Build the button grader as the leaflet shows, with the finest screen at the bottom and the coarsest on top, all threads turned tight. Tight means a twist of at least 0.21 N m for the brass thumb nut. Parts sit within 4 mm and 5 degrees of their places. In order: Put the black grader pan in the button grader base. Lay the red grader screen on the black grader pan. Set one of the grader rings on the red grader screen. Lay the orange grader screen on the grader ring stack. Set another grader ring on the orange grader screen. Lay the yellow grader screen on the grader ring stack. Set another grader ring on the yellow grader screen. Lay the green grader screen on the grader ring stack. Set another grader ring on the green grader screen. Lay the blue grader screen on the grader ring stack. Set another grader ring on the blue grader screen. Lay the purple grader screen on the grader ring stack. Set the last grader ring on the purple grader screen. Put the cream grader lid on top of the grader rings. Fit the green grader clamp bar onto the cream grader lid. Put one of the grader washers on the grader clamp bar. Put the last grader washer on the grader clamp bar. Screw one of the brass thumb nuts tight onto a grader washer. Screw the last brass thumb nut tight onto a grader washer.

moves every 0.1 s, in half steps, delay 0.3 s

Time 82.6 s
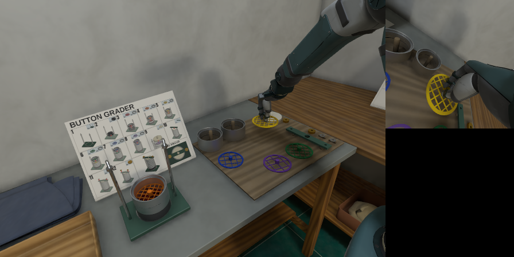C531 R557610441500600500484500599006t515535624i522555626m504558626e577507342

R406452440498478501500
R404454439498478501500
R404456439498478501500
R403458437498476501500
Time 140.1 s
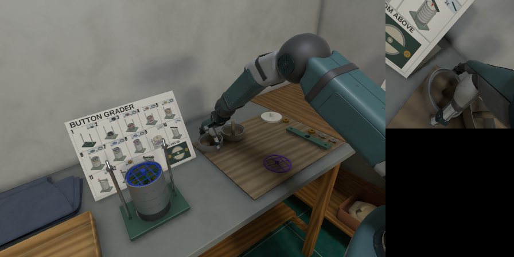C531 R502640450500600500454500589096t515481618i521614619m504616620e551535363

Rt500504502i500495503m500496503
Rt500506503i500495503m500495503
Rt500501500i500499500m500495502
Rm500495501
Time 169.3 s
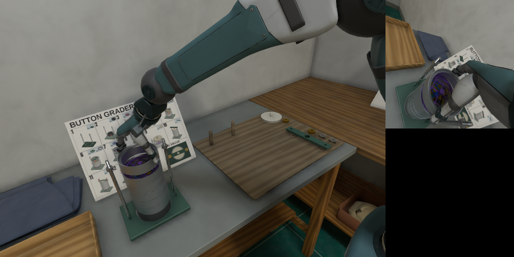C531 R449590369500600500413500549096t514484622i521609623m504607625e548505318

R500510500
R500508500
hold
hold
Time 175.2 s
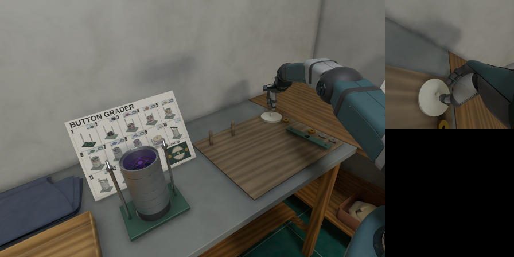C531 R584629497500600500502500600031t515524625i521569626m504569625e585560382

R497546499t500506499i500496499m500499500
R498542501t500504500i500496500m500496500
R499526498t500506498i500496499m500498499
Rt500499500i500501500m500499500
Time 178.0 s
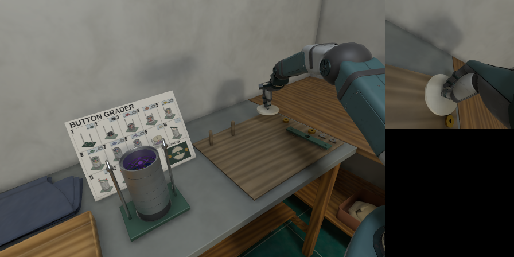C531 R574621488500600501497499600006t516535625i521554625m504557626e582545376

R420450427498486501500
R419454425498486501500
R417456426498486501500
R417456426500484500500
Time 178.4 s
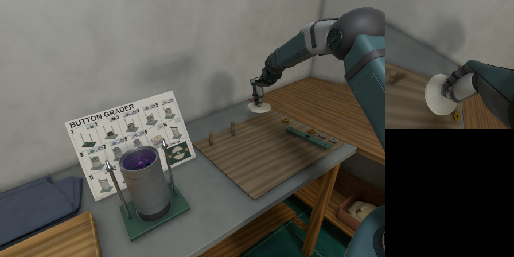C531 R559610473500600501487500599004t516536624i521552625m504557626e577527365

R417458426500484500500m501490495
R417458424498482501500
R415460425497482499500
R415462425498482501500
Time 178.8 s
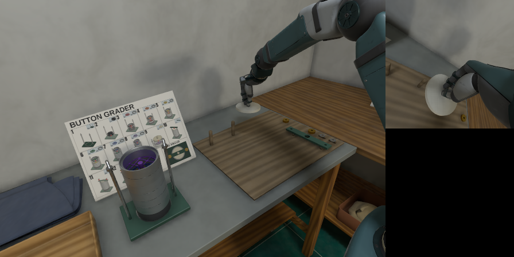C531 R543601458500600501477499597004t515536624i521553625m503557626e572515353

R417462424498482501500
R416462422498480501500
R414464423500480500500
R414466423500480500500
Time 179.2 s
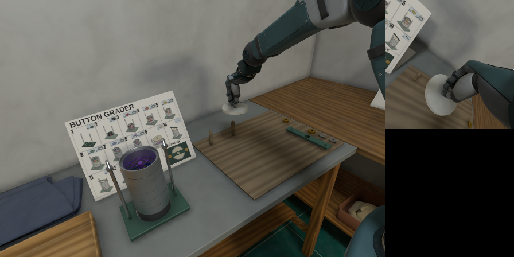C531 R526593442500600501465500594004t515536624i521553625m503557626e569507341

R416464422498480501500
R416464422498478501500
R413466421500478500500
R413466421498478501500
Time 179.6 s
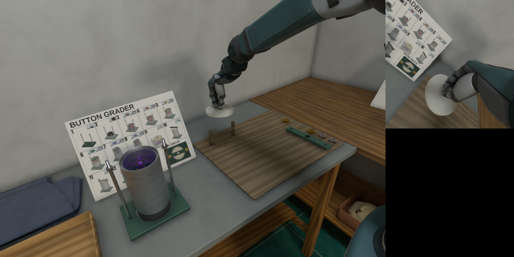C531 R510585426500600501452500587004t515536624i521553625m503557626e567503331

R415466420498478501500
R415468420498478501500
R415468420500478500500
R412470419500478500500t500518493i500492496m501489494
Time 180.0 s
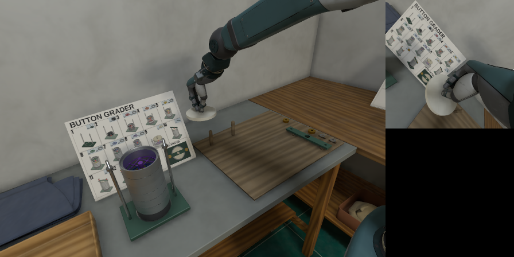C531 R493578410500600500439500579004t515536624i521553625m503557626e565500323

R414474418500478500500
R414480418500478500500
R413486417498478501500
R411496417498478501500
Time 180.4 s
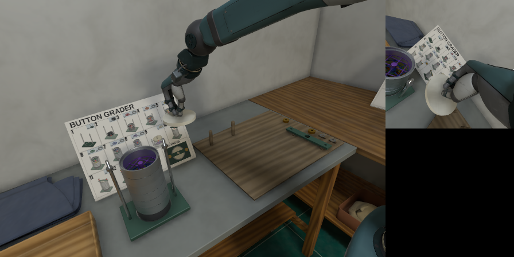C531 R476572394500600500427500568004t515536624i521553625m503557626e563499319

R415508420500478500500
R430528433500482500500
R448542449499488503500
R470548468499494503500
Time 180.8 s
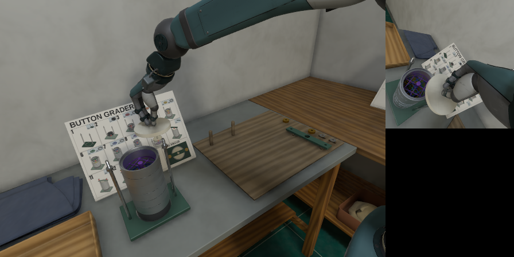C531 R459570378501600500417501555003t516537624i522552624m503557626e558500317

R486544484
R495528494500498500500
Rt499512496i499496499m502490495
Rt499513496
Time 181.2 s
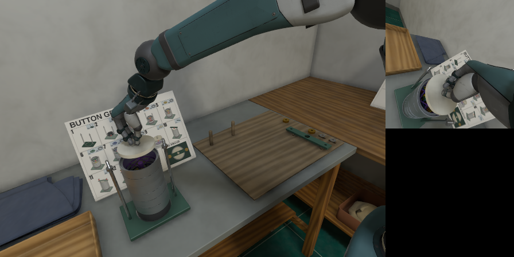C531 R449578369500600500413500549003t516537624i522552624m503557626e552503317

Rt500515495i498494498m502489495
Rt500517494i498492497m501488494
Rt500518493
R500500500
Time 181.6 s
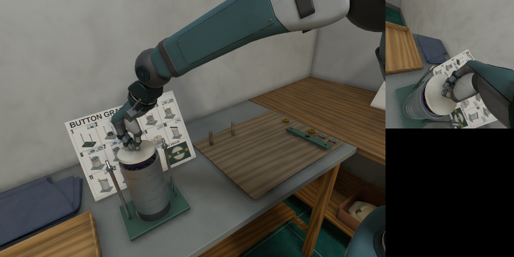C531 R449581369500600500412500548004t515536624i522553625m504557626e550503317

R502504499503498501500
R502506499503496503500
R502508499505496502500
R502510499504496500500
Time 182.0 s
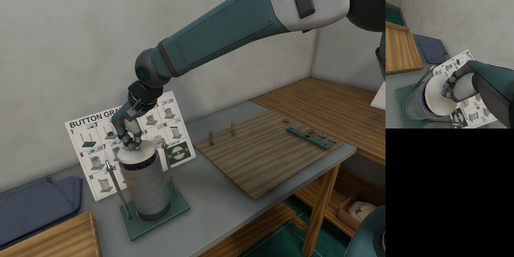C531 R449581369500600500412500548004t515536624i521553625m504557626e550503317

R502512499503496501500
R502510499503496503500
R502510499
R500510500
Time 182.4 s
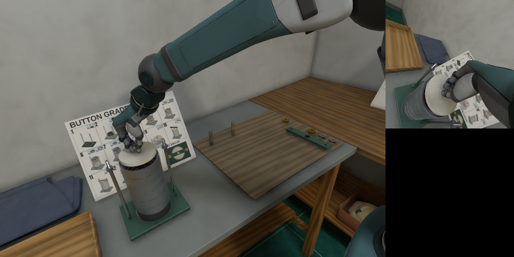C531 R449583368499600503411498545004t515536624i521553625m504557626e551503317

R498512501500500500500
R500512500
R502508499
hold
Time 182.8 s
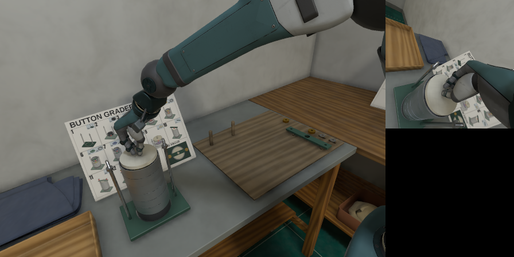C531 R449585368498600505410496544004t515536624i521553625m504557626e551503317

hold
Rt500515495i500494498m501489495
Rt500507498i500498499m500495498
Rt500499500i500501500m500501500
Rt500497500i500503500m500503500
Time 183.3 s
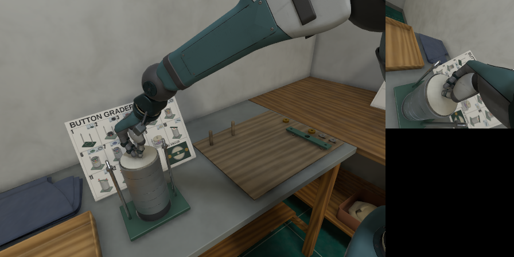C531 R449587368498600505410496544004t515536624i521553625m504557626e550503317

Rt500495500i500505500m500504500
Rt500491500i500513500m500509499
Rt500494500i500513500m500507499
Ri500508500m500504499
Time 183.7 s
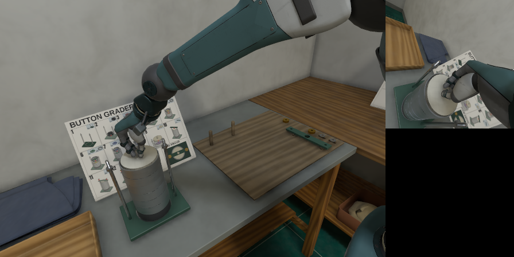C531 R449587368498600505410496544008t515534624i521554625m504560627e550503317

Ri500502501
hold
Ri500499500
R500486500
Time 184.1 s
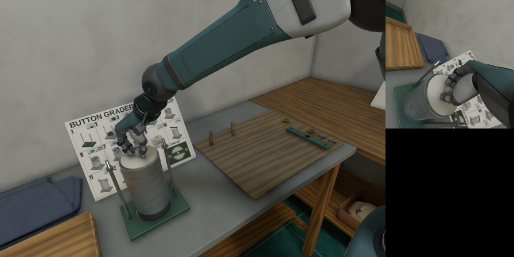C531 R449587368498600505410496544025t515527624i521567625m504567626e550503317

R501468502
R511456506500502500500
R523454511500504500500
R531462514500504500500
R529474515500504500500m500499500
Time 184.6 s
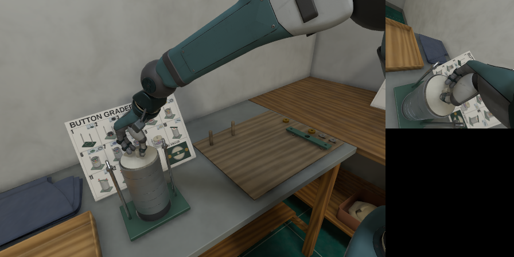C531 R449584368498600505410496544025t515527624i521566625m504567625e551503316

R520488511500504500500
hold
hold
hold
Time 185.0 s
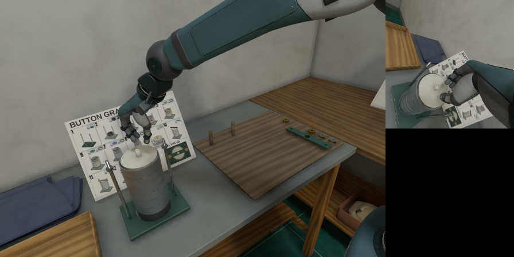C531 R455576371498600505412496547025t515527624i521566625m504567625e556501315

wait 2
Rt500498500i500504501m500498499
Rt500487502i499516503m501487489
Rt500473502i496526502m501481472
Rt500467499i495532498m502483460
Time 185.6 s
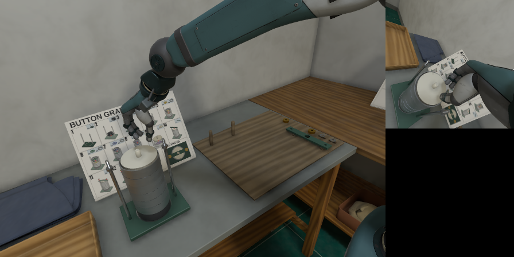C531 R456576371498600505412496548024t515527624i521566625m504566625e557500315

Rt500473496i495524495m501491467
Rm501497481
Ri499505498m500498492
Rm500499494
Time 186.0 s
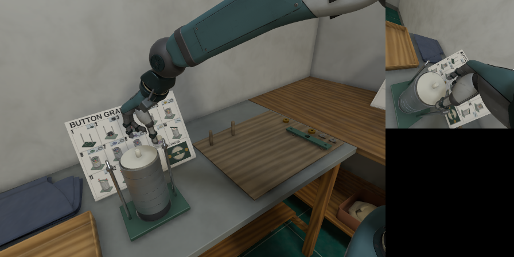C531 R456576371498600505412496547052t515502627i518593627m505546597e557500315

Rm500500496
R506492504t500516501i500489500
R517480508500504500500t500517499
R537478518498510501500t500515497i500489499
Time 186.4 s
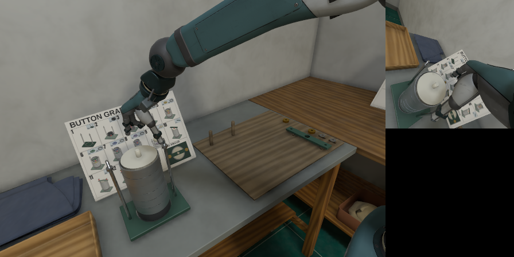C531 R456576371498600505412496547070t515488623i515602625m506543577e557500315

R565486532496518502500t500511491i500490488
R588500543496524502500t501511486i500489485
R600512549497526503500t501508497i500496499m500500499
R603520552497528503500t500499498i500500496
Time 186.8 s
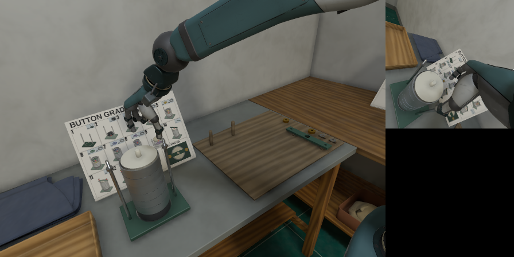C531 R459573373498600505414496550048t515504622i515590625m506543575e560499314

R603526552495530503500t499500497i500499496
R604528554495530503500t500505495i501495496m500500499
R604532554496530502500t500502495i500499495m500500501
R606532553497530503500t500501501i500498499m501500500
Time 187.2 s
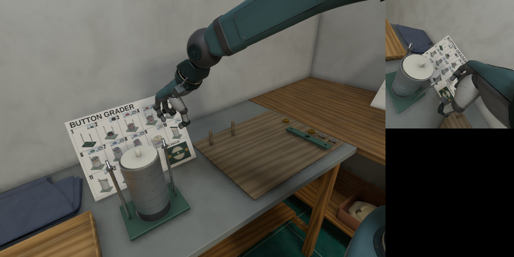C531 R478575382496600502424495565034t516514615i515582618m506543574e569497311

R606534553497532503500t500504501i500495498m500500497
R606536553497532503500t500499501i500501500m500501500
R606538553497532503500t500503499i500497499m500500499
R606538553497532503500t501506498i501494498m500500497
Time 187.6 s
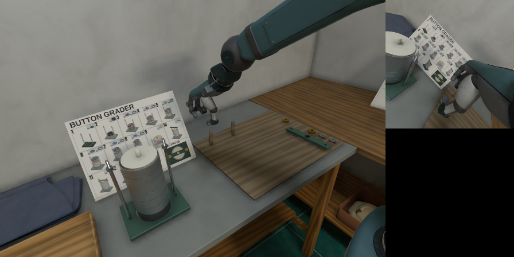C531 R498581392494600500440496580030t515516610i516578610m506543574e575495309

R606538553497532503500t500498497i500502498m500500501
R605538551497532503500t500500497i500501498
R605538551497534503500t500495499i499506500
R607540550500532504500
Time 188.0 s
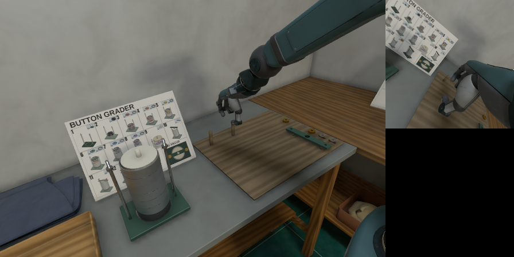C531 R519588402490600500461496592025t516519610i516574609m506544572e577495310

R607542550500532504500t500497500m500500501
R607542550499532503500i500501500
R607540550499532503500
R605542551500532504500
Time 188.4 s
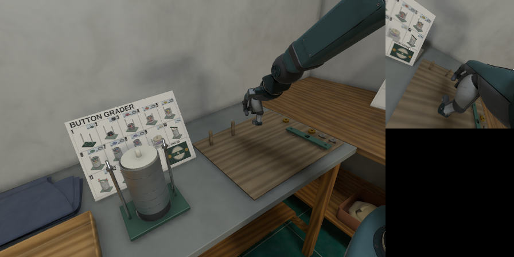C531 R539596412487599501483497599030t516516608i516578608m506544574e578496315

R604544549500530504500
R604546549500530504500
R604546549502528504500
R603548547502528504500
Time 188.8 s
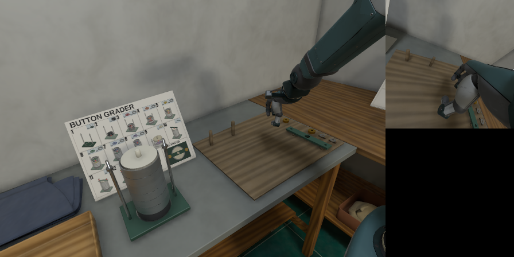C531 R559605422484599503506498600031t516515608i516579608m506544574e580498324

R602550545502526504500
R600554544500526504500
R598556545502524504500
R592562541502522504500
